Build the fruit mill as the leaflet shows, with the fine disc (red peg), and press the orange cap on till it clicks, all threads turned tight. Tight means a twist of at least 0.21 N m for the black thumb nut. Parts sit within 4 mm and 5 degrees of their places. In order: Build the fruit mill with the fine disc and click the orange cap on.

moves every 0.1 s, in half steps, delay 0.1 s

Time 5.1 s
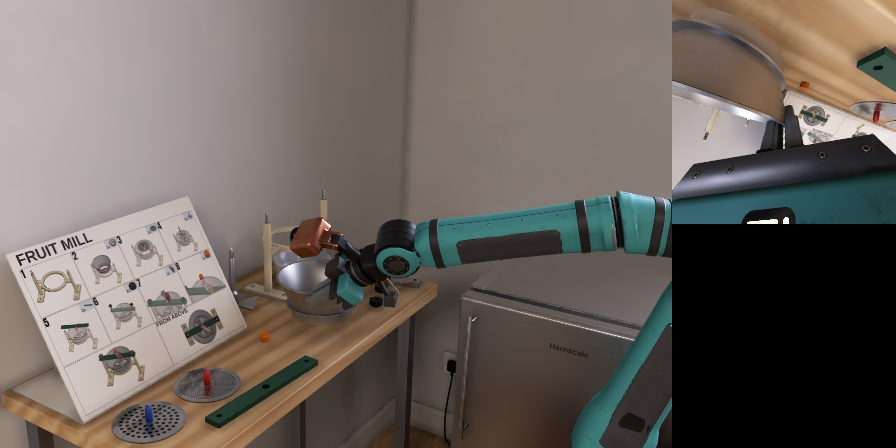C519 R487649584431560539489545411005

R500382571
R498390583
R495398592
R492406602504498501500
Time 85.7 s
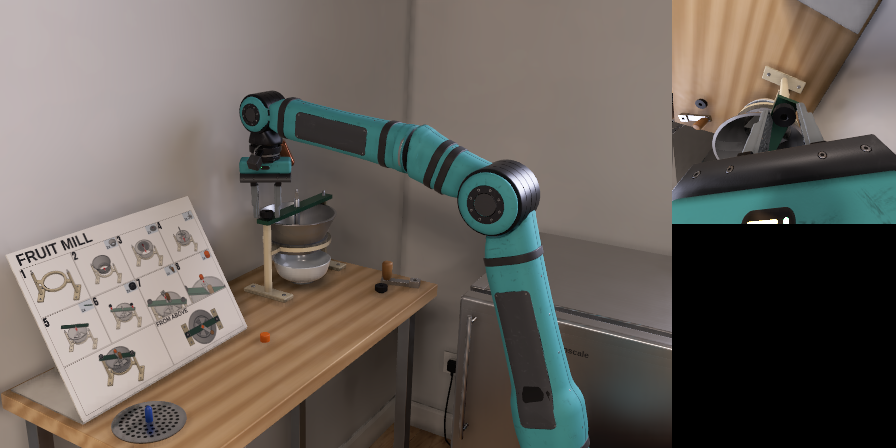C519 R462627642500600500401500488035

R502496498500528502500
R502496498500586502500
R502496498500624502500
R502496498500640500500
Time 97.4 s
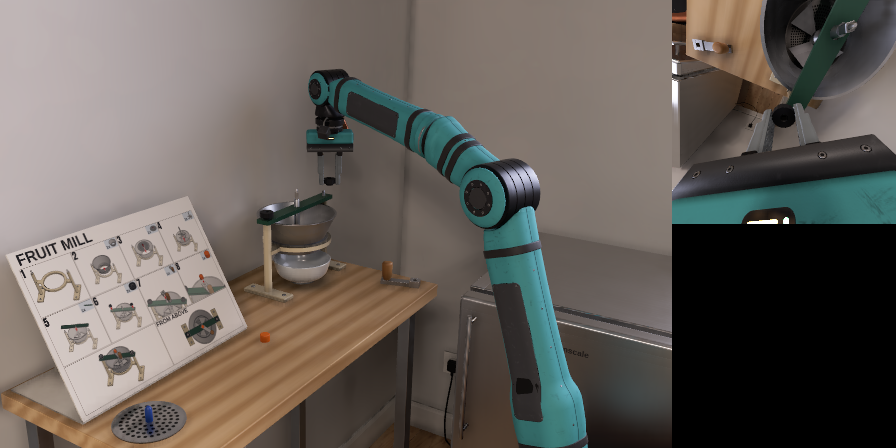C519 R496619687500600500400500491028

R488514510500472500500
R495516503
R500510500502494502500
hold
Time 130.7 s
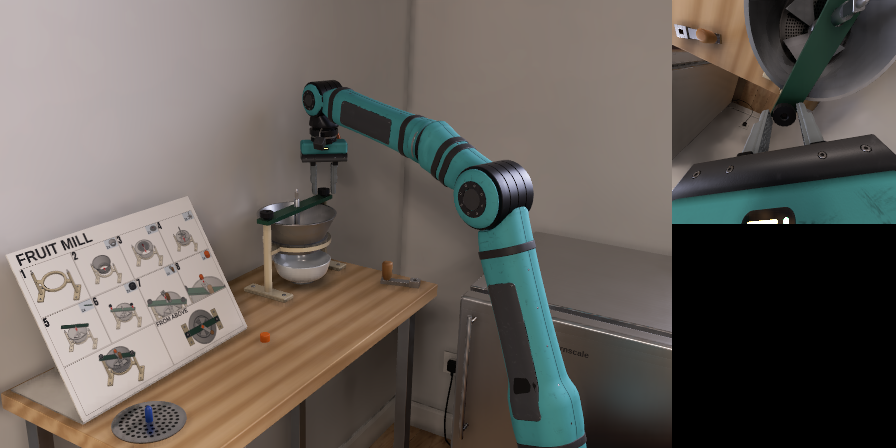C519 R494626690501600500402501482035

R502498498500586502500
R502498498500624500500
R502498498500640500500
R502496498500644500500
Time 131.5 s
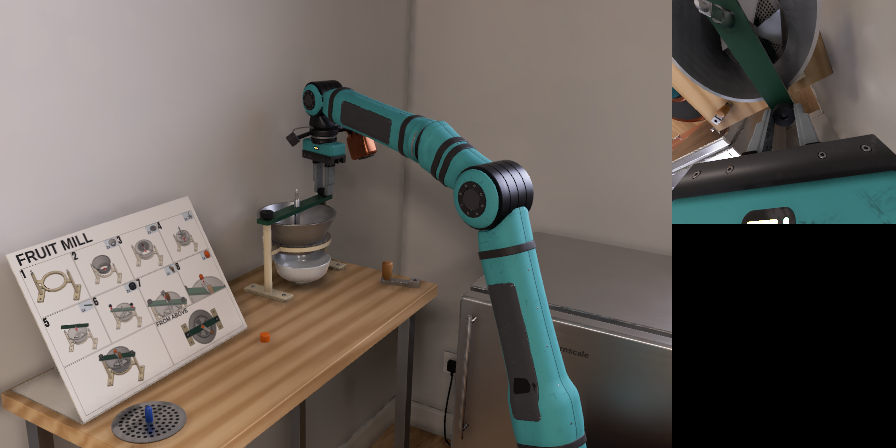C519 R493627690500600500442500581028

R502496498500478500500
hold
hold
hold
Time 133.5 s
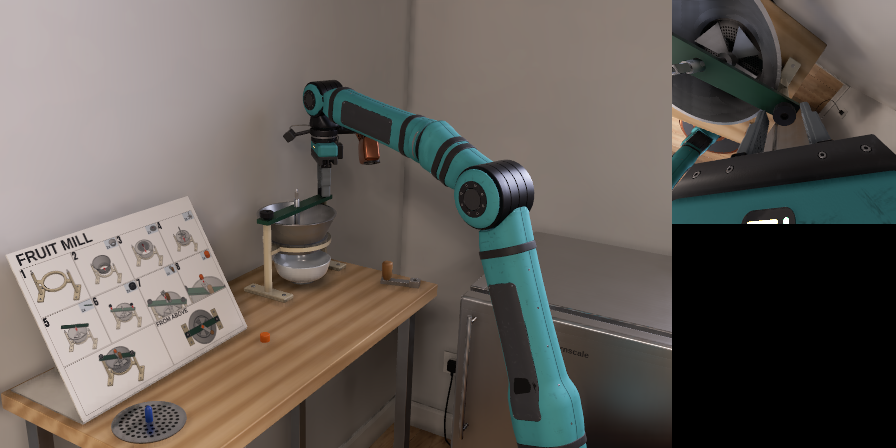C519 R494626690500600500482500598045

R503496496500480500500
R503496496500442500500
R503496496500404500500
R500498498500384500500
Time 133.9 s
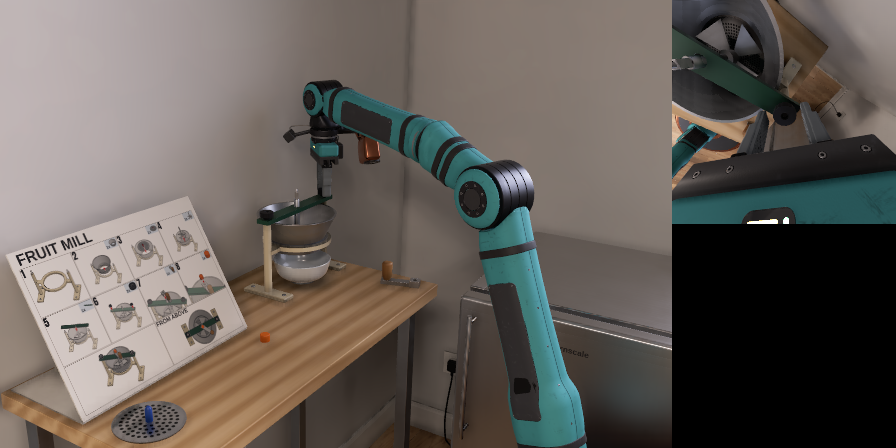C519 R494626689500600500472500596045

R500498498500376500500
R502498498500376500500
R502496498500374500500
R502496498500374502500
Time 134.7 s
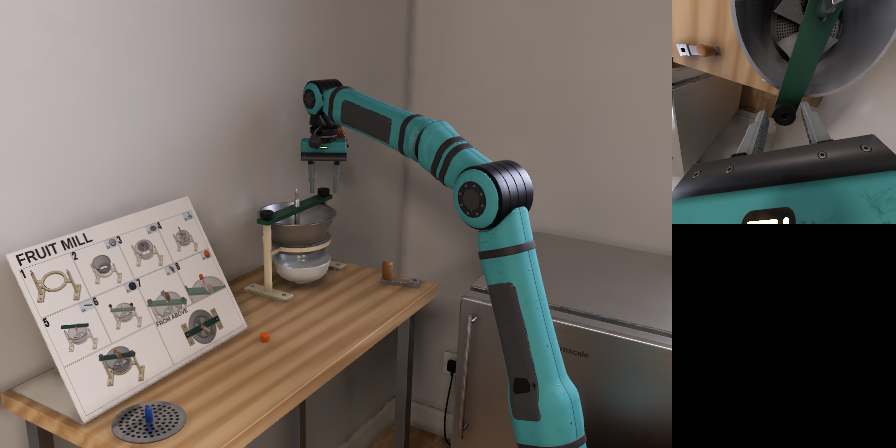C519 R494625689500600499400500499045

R520472487500470500500
R536480477500462500500
R555488465500456500500
R571496454500452500500
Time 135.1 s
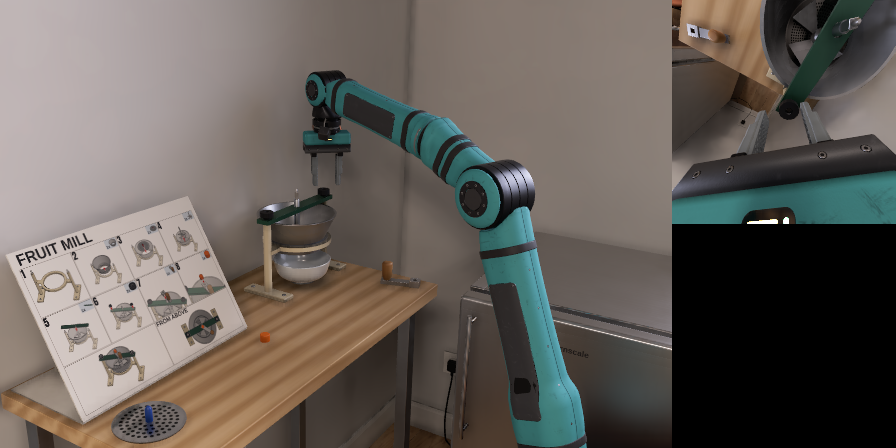C519 R496620688500600500402500481045

R587508444500452500500
R598520435500452500500
R607532432500452500500
R611540429500450500500
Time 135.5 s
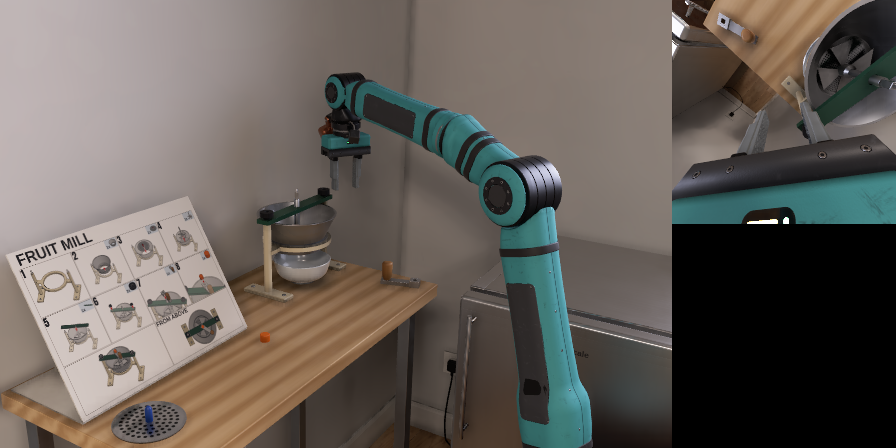C519 R509622680500600500411500455045

R607552430500450500500
R605560430500452500500
R600570433500452500500
R596576437500452500500
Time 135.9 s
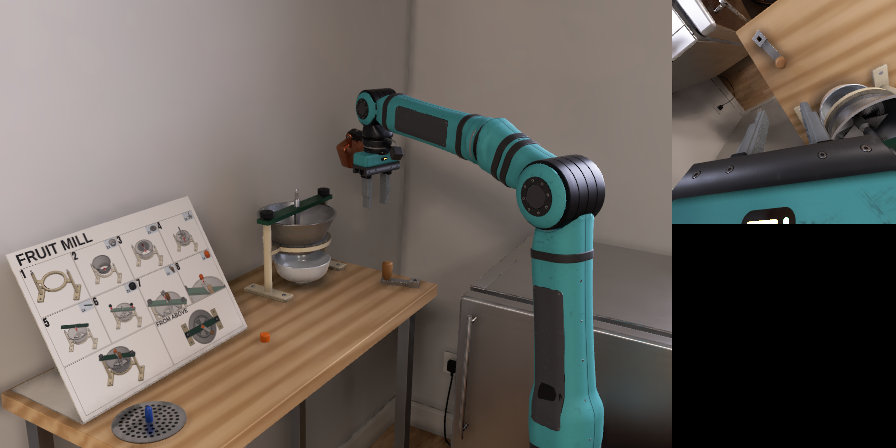C519 R527630669500600500427500432045

R587580442500450500500
R578584446500452500500
R565582455500454500500
R549578465500456500500
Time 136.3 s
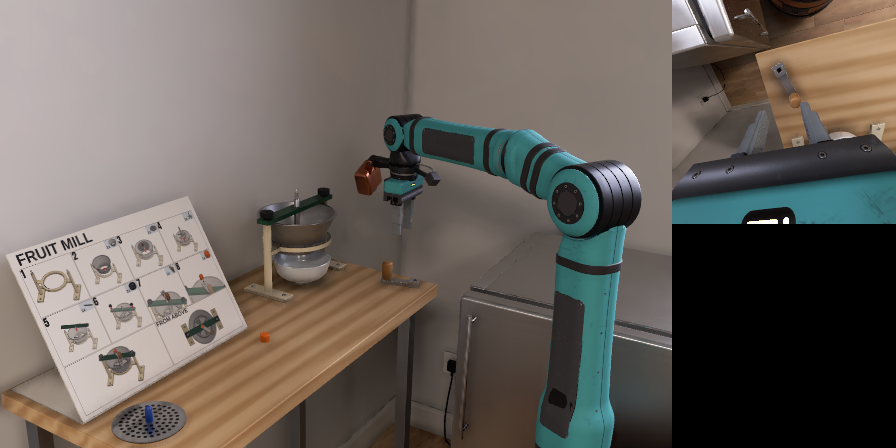C519 R542643660500600500449500414045

R534566477500464500500
R518554486500474500500
R509538493500486500500
hold
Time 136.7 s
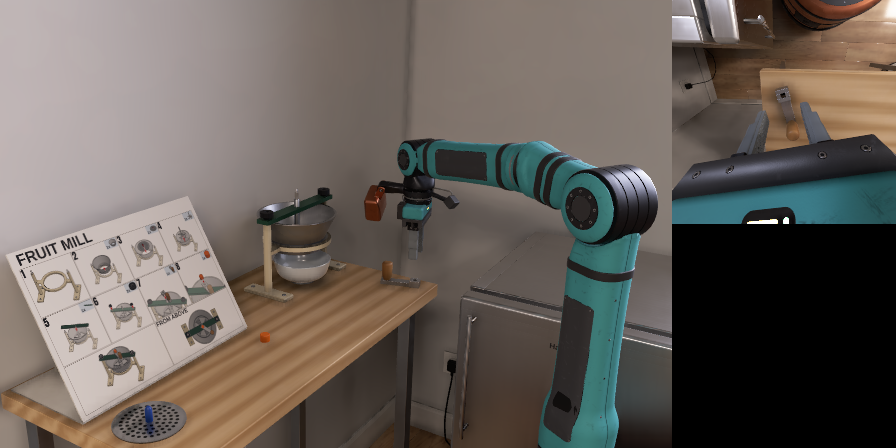C519 R548656655500600500469500405045

R503506496
hold
hold
R500518498
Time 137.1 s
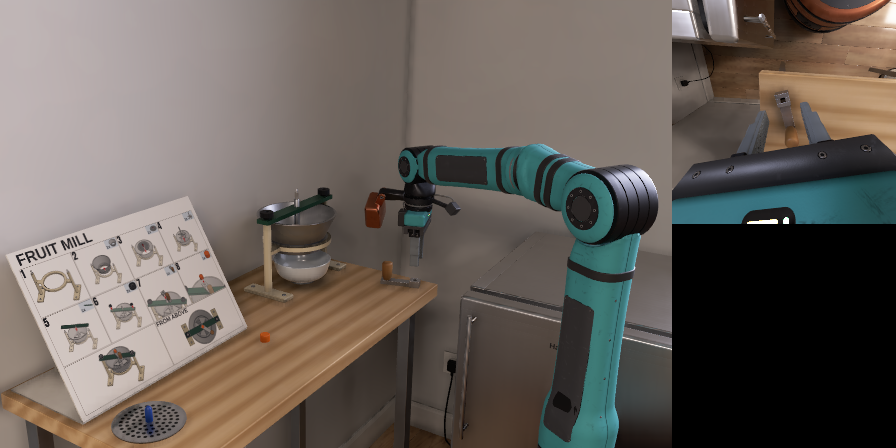C519 R549658655500600499472500404045

R500538500
R500558500
R500562500
R502560498
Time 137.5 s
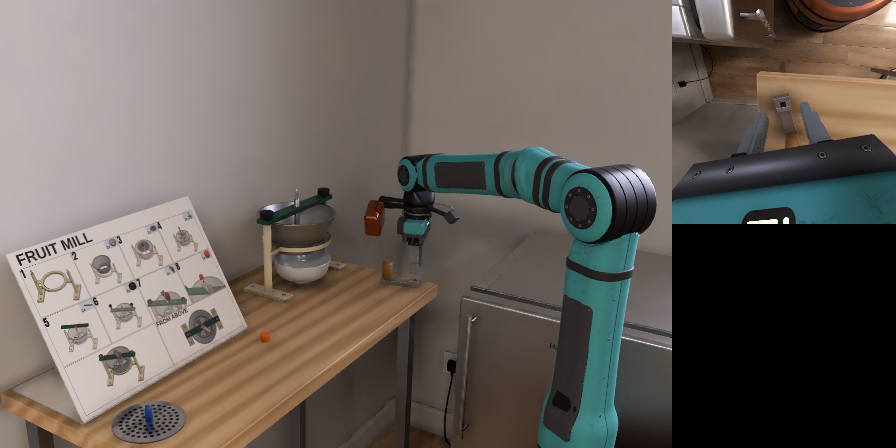C519 R548665655500600499472500404045

R502552498
R502534498
hold
R500504498
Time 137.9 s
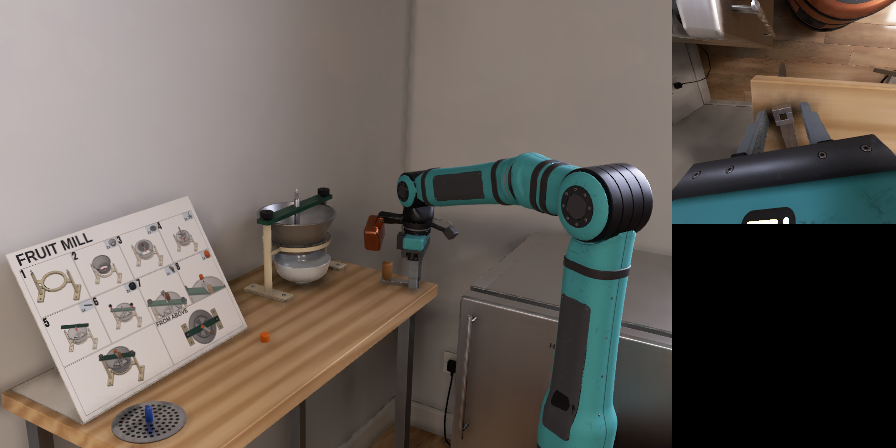C519 R548673655500600499472499404045

hold
R500498498502500500460
R502496498502500500460
R502496498502500500465
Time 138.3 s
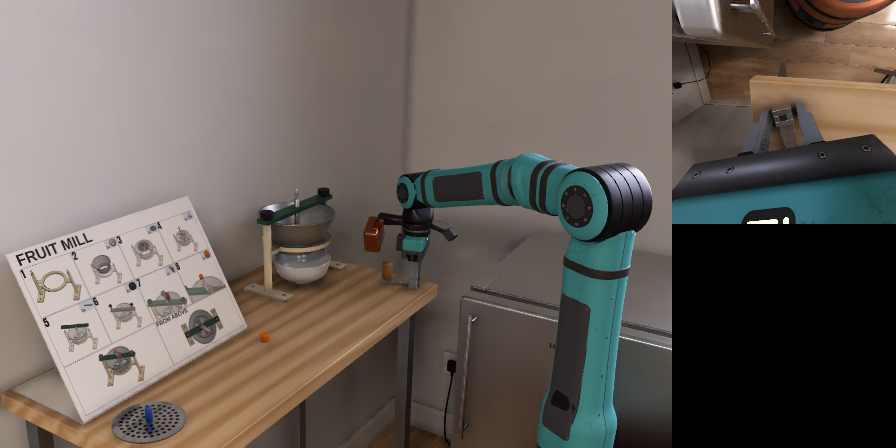C519 R548674655500600500472500404025

hold
R500486498
R500468498
R500454498500506502500
R498456498500516502500
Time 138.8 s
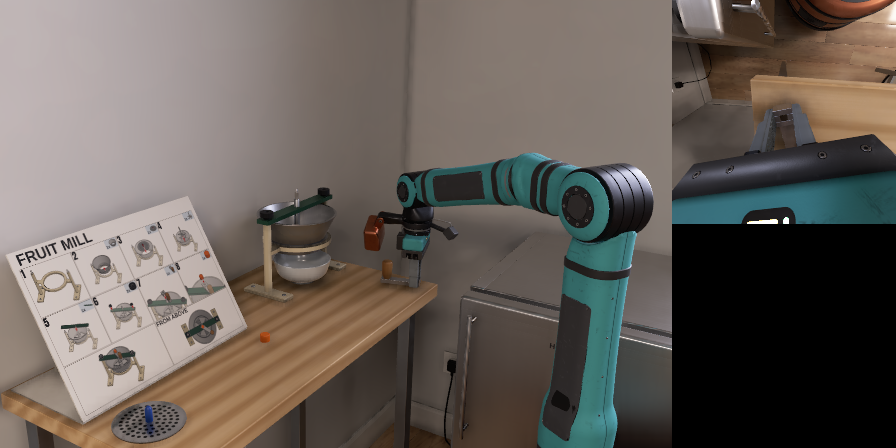C519 R548672655500600500472500404024

R494460499500528500500
R486458500500540500500
R477452503500546500500
R469450504500550500500
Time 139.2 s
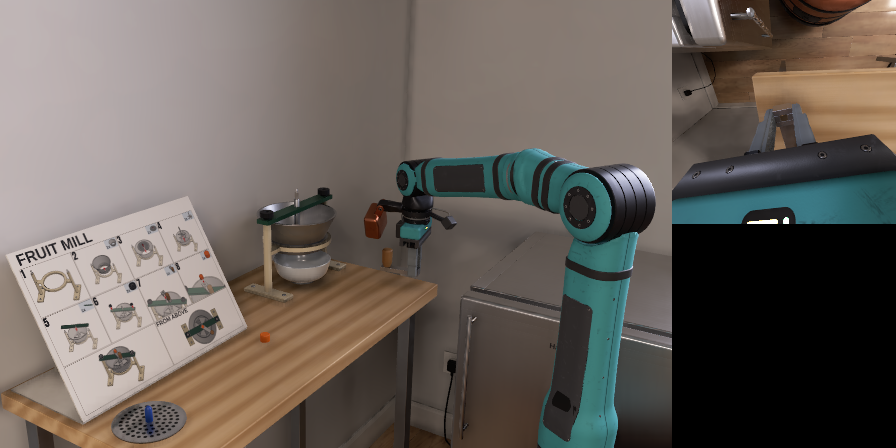C519 R547665655500600500459500409024

R463448505500550500500
R457446506500550500500
R453444505500550500500
R451442505500550502500
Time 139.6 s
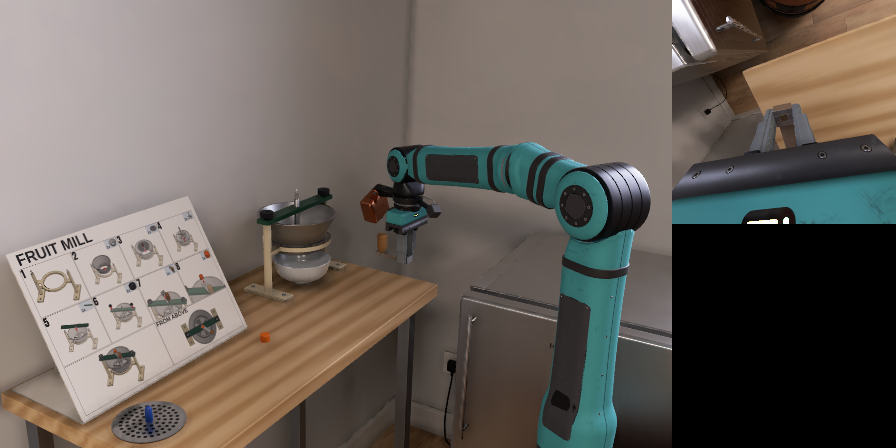C519 R541657656500600500435500424024

R449442507500550502500
R447440507500550502500
R445438506500550500500
R445438506500550500500
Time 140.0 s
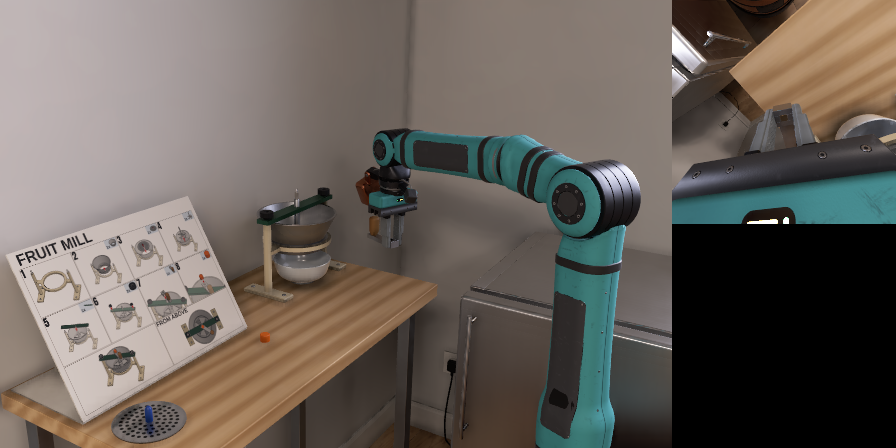C519 R533648658500600500416500446024

R443438506500550500500
R442440508500550500500
R440438508500550500500
R440440508500550500500
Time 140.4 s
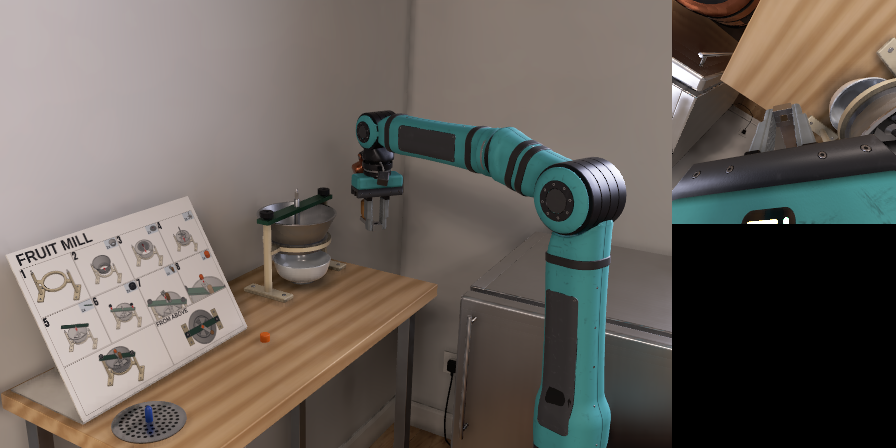C519 R523638659500600500404500473024

R440442508500550500500
R441446506500550500500
R440448508500552500500
R438450507500552500500
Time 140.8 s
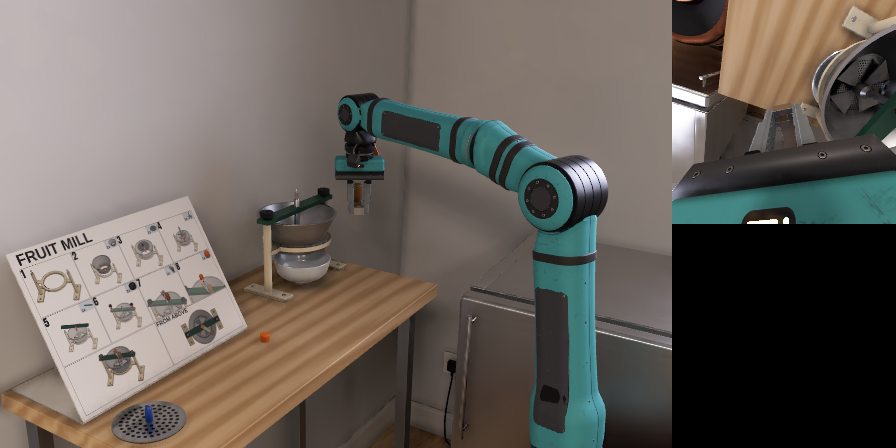C519 R513629661500600500400500501024

R438452507500550500500
R438454507500550502500
R441458506500550502500
R441460506502550500500
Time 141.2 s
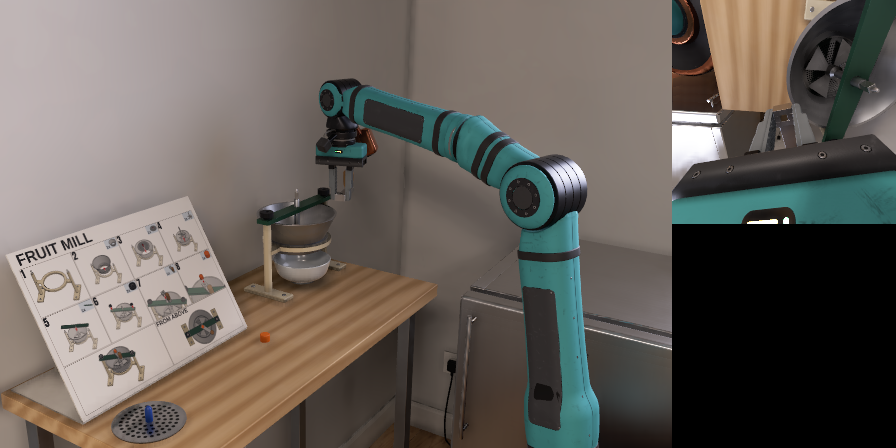C519 R502621662500600500405500530024

R445464506500550500500
R445466506500550500500
R449470507500550500500
R453472505500550500500
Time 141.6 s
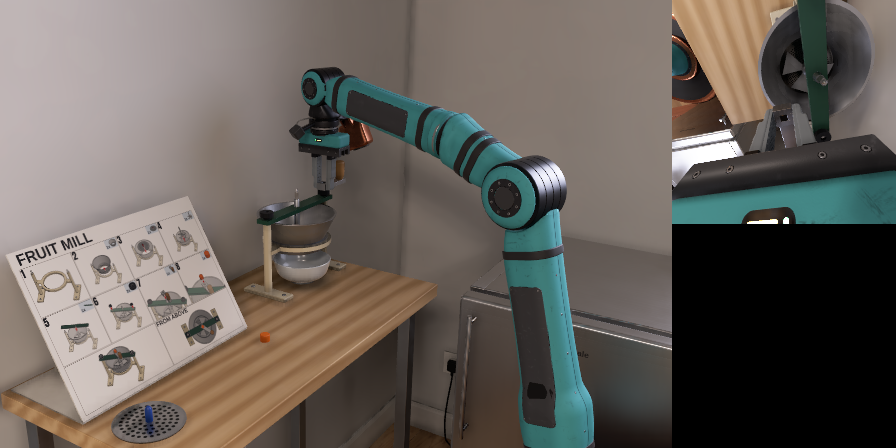C519 R493615664500600500418500557024

R455478504500550500500
R459480504500550500500
R463484505500550500500
R469488504500550500500
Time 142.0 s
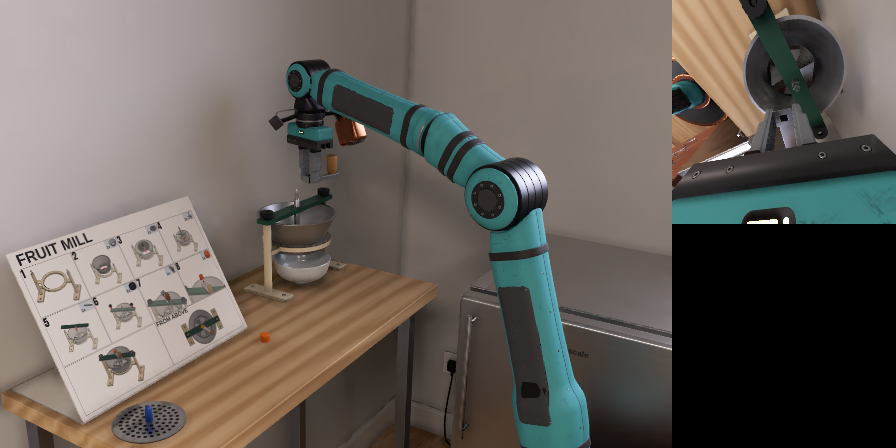C519 R485612665500600500438500578024

R474492500500550500500
R478498501500550500500
R484500500500550500500
R490504501500546500500
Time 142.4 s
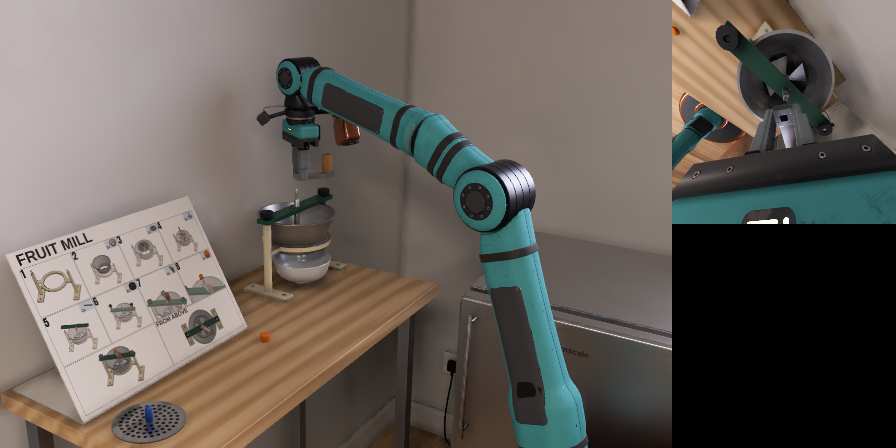C519 R479611665500600500463500593024

R496508499500538500500
R498516498500526500500
R500516498500514500500
hold
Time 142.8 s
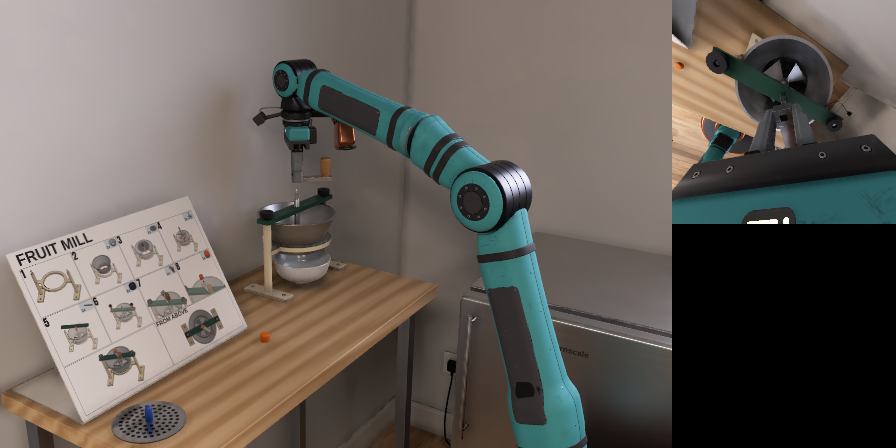C519 R478613666500600500485500599024

R503502496500502500500
hold
hold
hold
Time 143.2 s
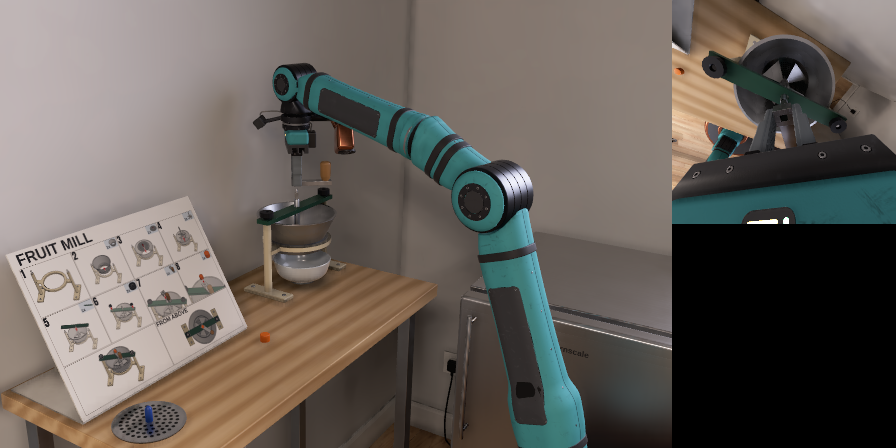C519 R478614666500600500488500599024

R502500498
R502504498502500500500
R502508498
R502510498
R503510496
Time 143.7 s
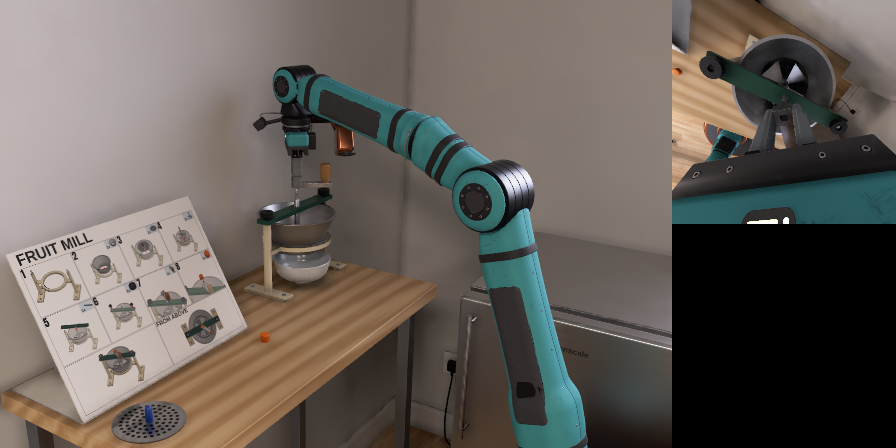C519 R478616666500600500488500599024

R503512496
R503512496
R500512498
R500510498
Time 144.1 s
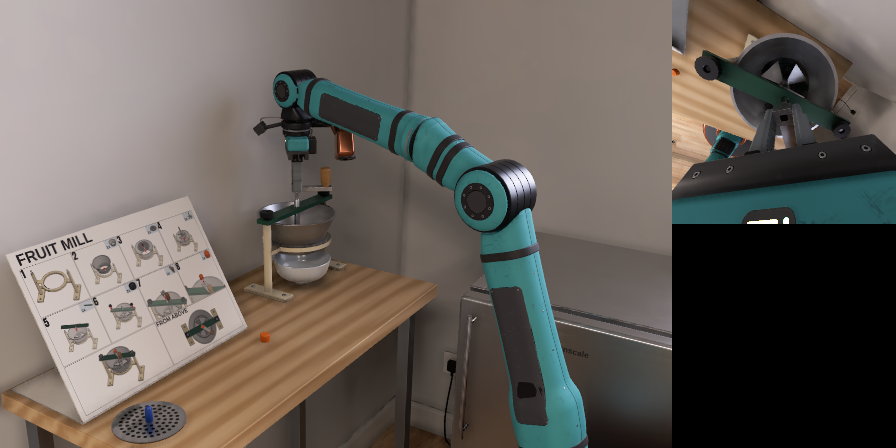C519 R478618666500600500488500599024

R500510498
R502510498
R503512496
R502512498
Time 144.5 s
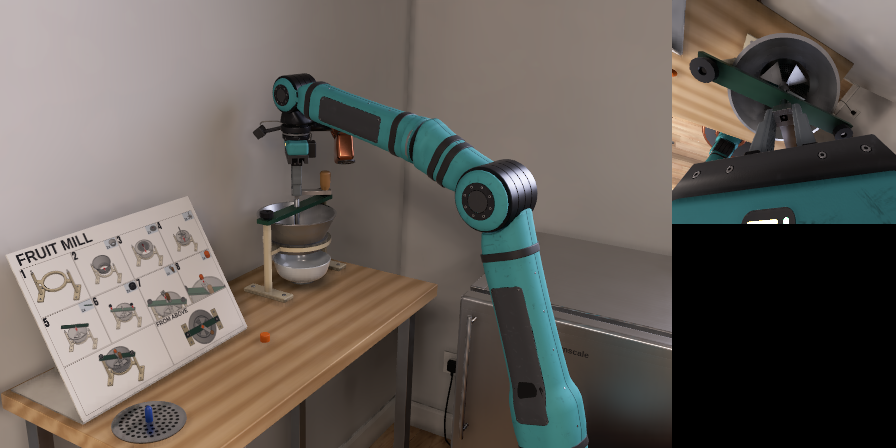C519 R478620666500600500488500599024

R503512496
R502512498
hold
hold
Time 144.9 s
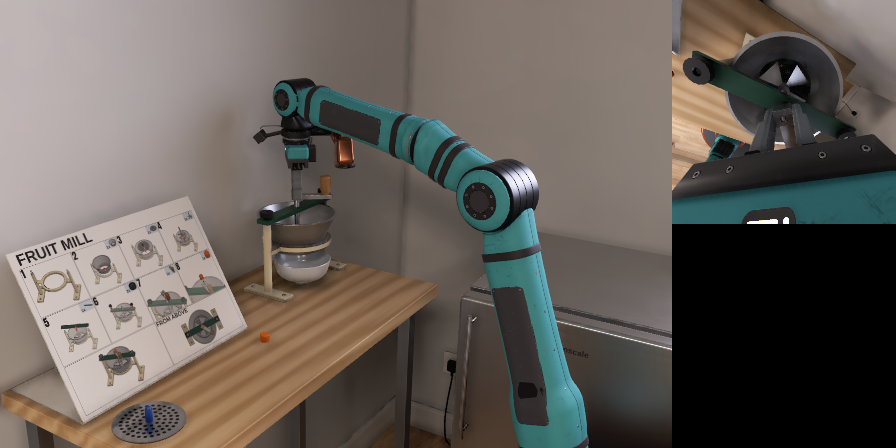C519 R478623666500600500488500599024

hold
R502502498500500500521
hold
hold
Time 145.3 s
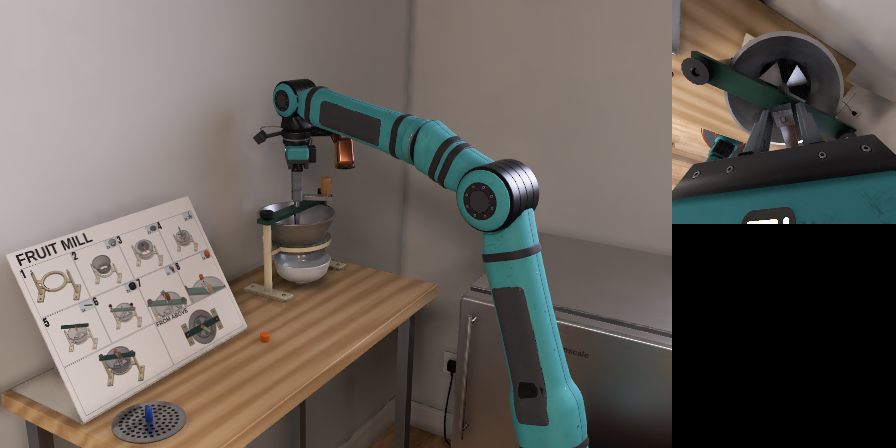C519 R478623666500600500488500599044

hold
R501490496
R501472496
R501458496500496500500
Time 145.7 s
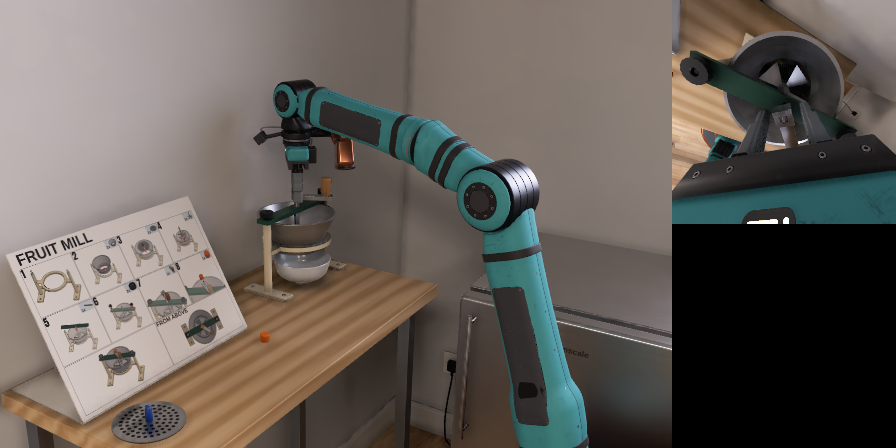C519 R478623666500600500488500599045

R503460496501488496500
R505470497501478494500
R505478491501468490500
R504478486504460486500
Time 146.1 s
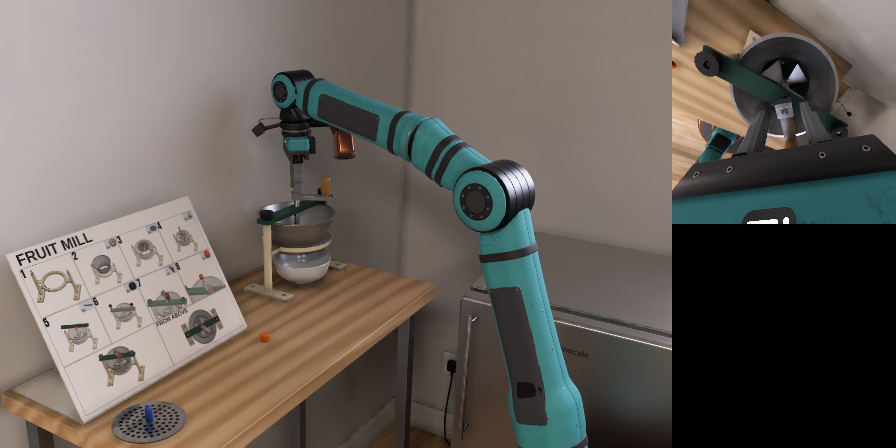C519 R478618666502600500481500598045

R505480477506456485500
R502482470506454485500
R503486462508454485500
R502488456508454485500
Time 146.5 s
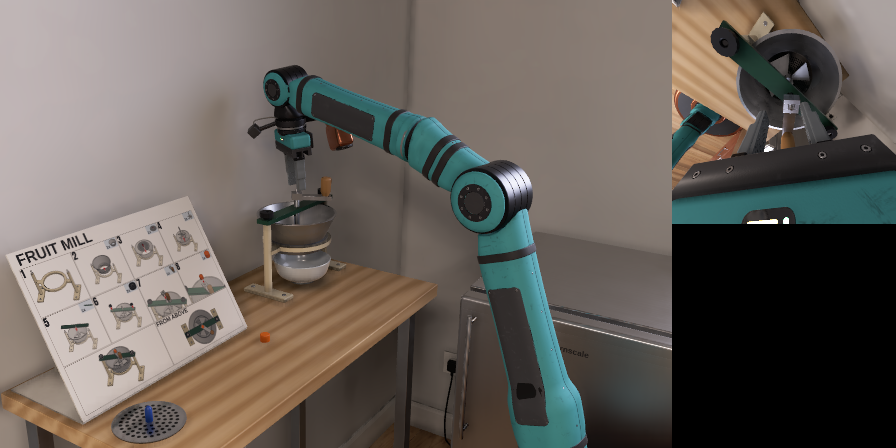C519 R478615662510599505457500590045

R502494446510454483500
R501498439512454484497
R502504432514454486500
R502510426514456488500
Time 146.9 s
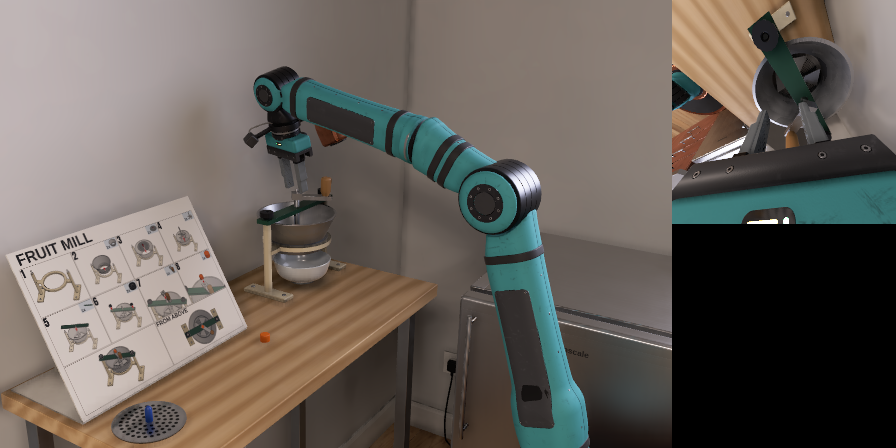C519 R478614654516598514435500576042

R501518421514456488500
R499524419514456488500
R499532419516454490500
R500538417515454492500
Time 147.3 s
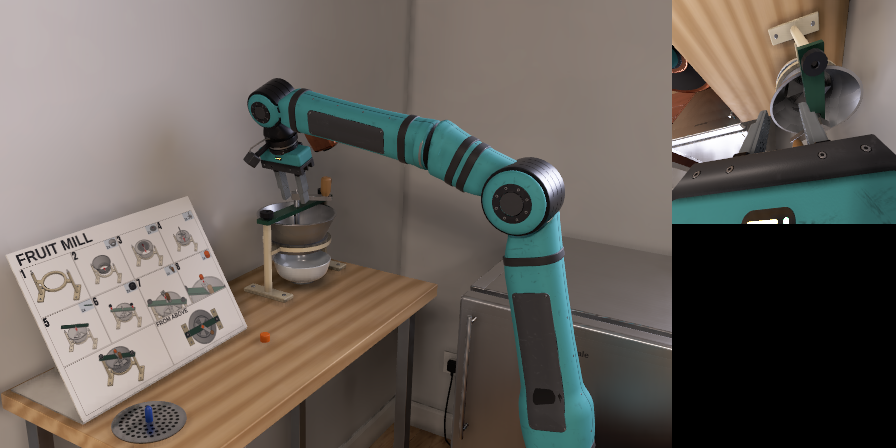C519 R478618641518595527417500556042

R500544417517454492500
R500550417517454494500
R498554417517454494500
R498556415517454496500
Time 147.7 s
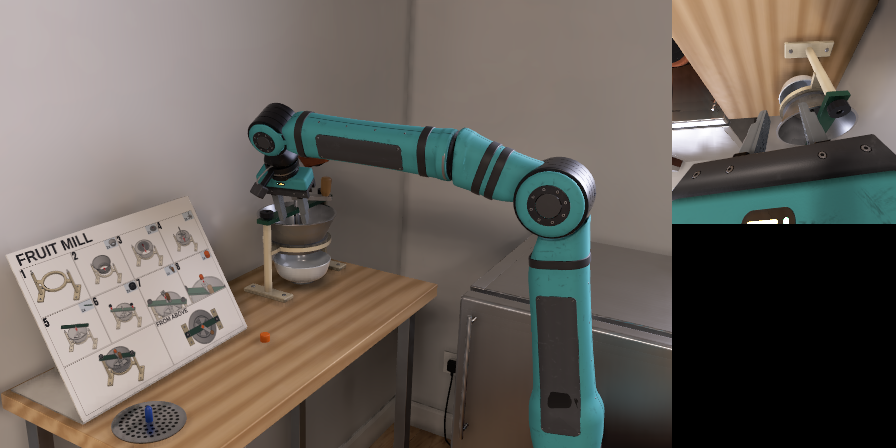C519 R478626628514591540405500532042

R496558415517454496500
R496558417516454498500
R494558416516454500500
R491558418516454500500
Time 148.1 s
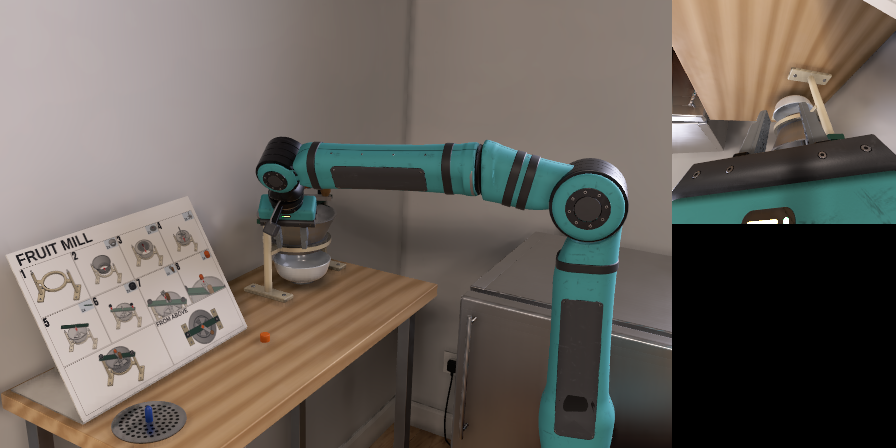C519 R477636614503586551400500507042

R491556418516454502500
R489556420516454502500
R489552422516454504500
R486550425515454506500
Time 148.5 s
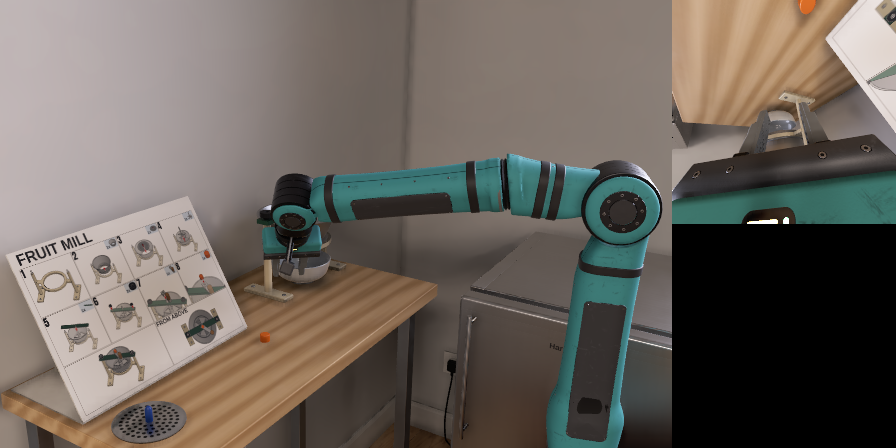C519 R475645601488580558402500480042

R486546429515454506500
R485544435515454508500
R484540443515454508500
R483538451515454510500
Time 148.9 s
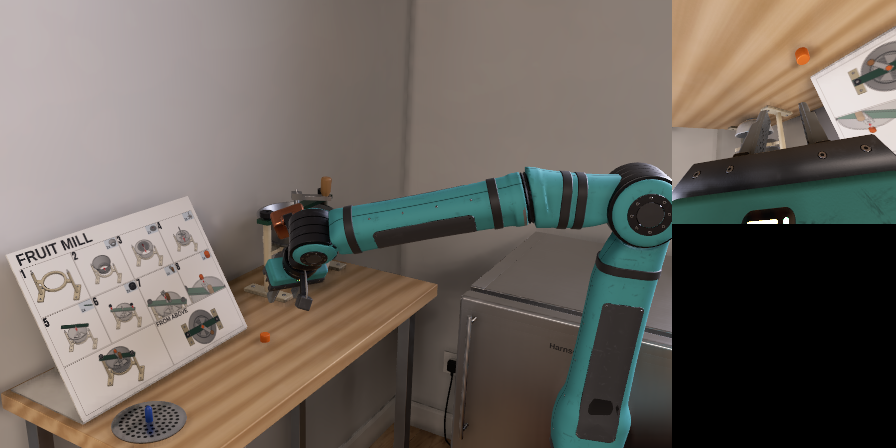C519 R473653590470574560411500455042

R482534459514454512500
R482530467514454512500
R483524477512456512500
R484520488510462512500
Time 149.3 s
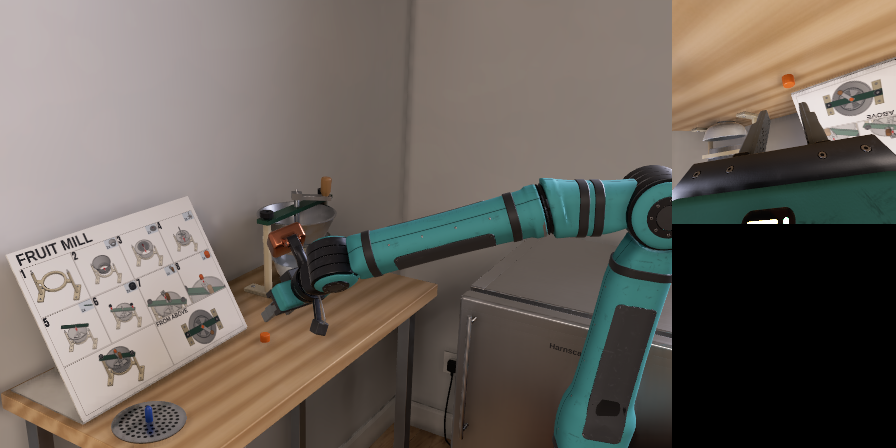C519 R470659583451567556425500434042

R486518498507474509500
R489518505505484507500
R491512505
hold
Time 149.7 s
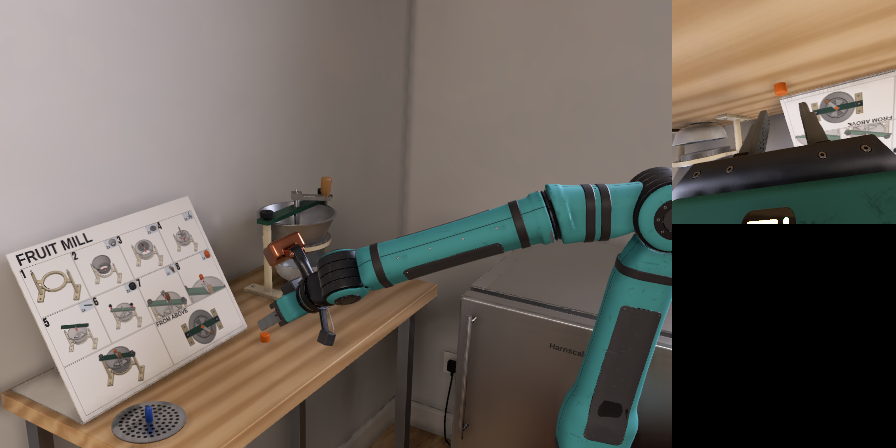C519 R467663582440562550436500423042

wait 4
R502498500
R504498503
hold
R502498502
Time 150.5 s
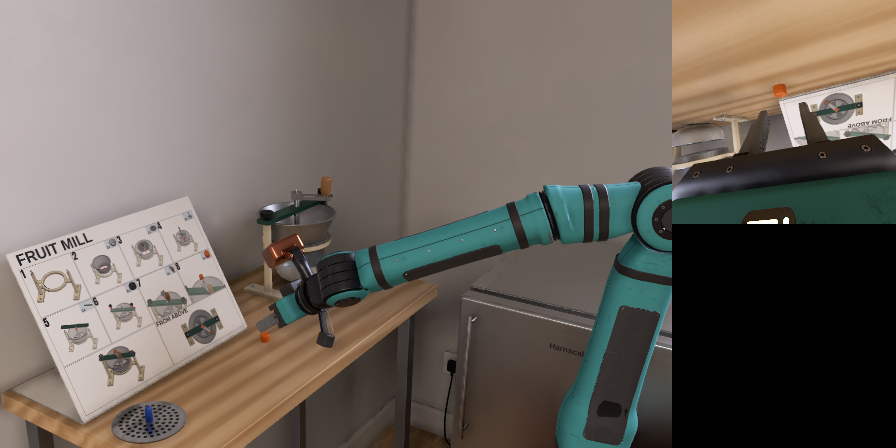C519 R467663583439561550437500423042

hold
hold
R502498500
hold
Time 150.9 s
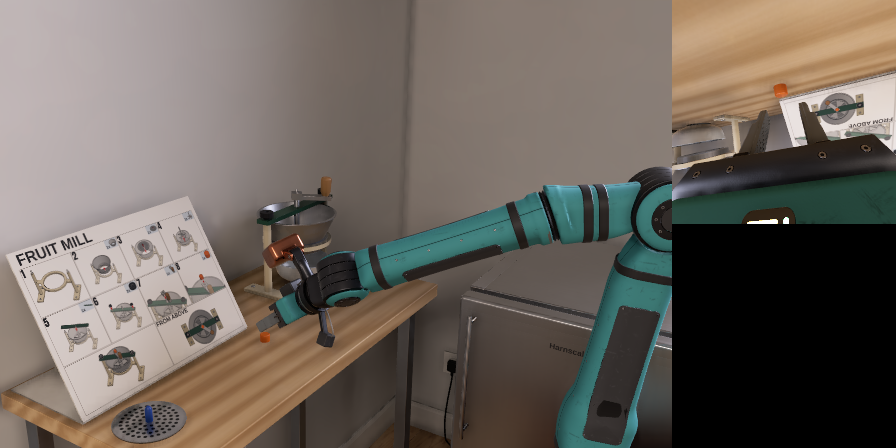C519 R467663583439561550437500423042

R497510506
R488526512
R482542516
R481546518
R486534512500498500500
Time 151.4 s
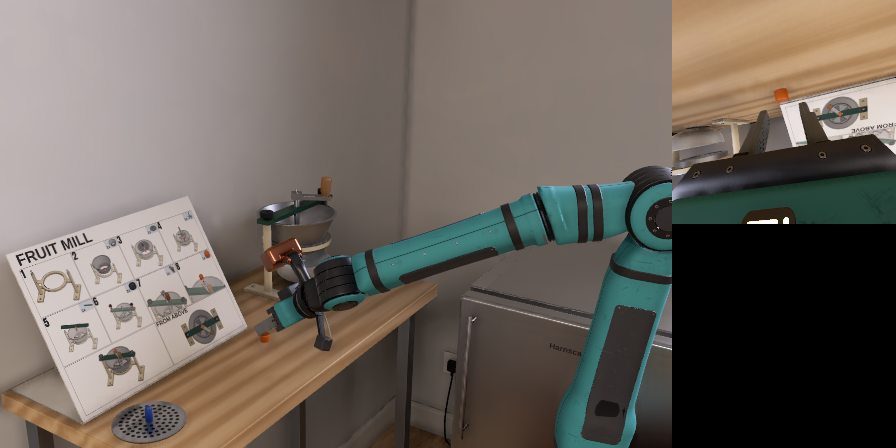C519 R465667584439561550437500423042

hold
R500504502
hold
R502498498500500500460
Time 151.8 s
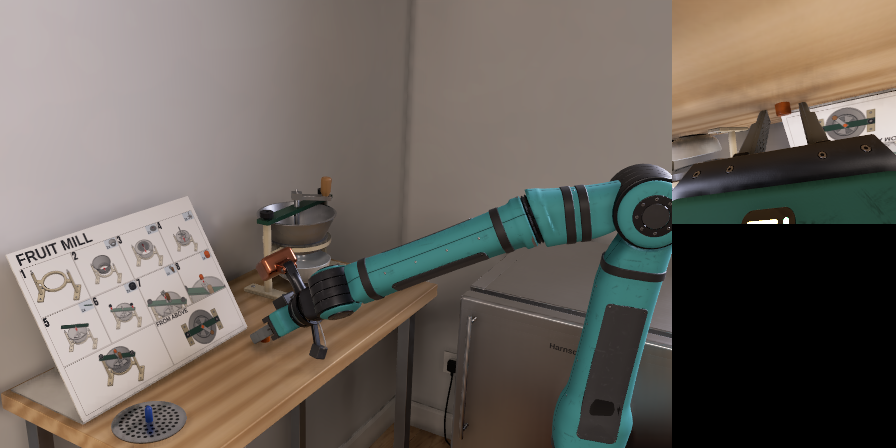C519 R463672586439561550437500422042

hold
hold
hold
hold
R502478500
